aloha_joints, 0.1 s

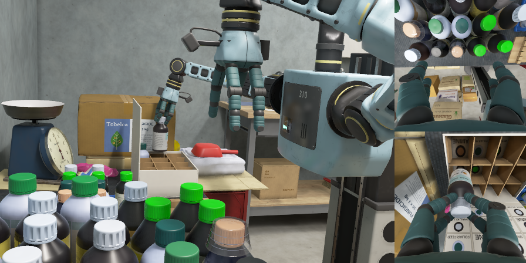R joints 97 100 -86 71 94 -85 -121, 365 -682 976, 29 1 -96, -4 100 0, 10, tips 19 -12 130, 19 14 130, -19 16 130, -19 -14 130. L joints 144 66 -111 111 -59 110 -44, 372 287 1137, 0 0 -100, 0 -100 0, 112, tips 19 66 131, 19 -66 131, -19 -66 131, -19 66 131. Torso joints 650. Base. Camera 570 913 1226, -21 -96 -18, -98 21 6
[2.518, 1.151, -1.936, 1.935, -1.034, 1.913, -0.763, 1.00, 0.019, 0.066, 0.131, 0.019, -0.066, 0.131, -0.019, -0.066, 0.131, -0.019, 0.066, 0.131, 1.686, 1.740, -1.493, 1.234, 1.640, -1.490, -2.116, 0.09, 0.019, -0.012, 0.130, 0.019, 0.014, 0.130, -0.019, 0.016, 0.130, -0.019, -0.014, 0.130, 0.650, 0.000, 0.000, 0.000]

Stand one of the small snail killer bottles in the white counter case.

[2.518, 1.152, -1.936, 1.935, -1.035, 1.913, -0.763, 1.00, 0.019, 0.066, 0.131, 0.019, -0.066, 0.131, -0.019, -0.066, 0.131, -0.019, 0.066, 0.131, 1.683, 1.738, -1.498, 1.232, 1.644, -1.482, -2.117, 0.00, 0.019, -0.005, 0.127, 0.021, 0.002, 0.125, -0.017, 0.002, 0.124, -0.018, 0.000, 0.123, 0.650, 0.000, 0.000, 0.000]
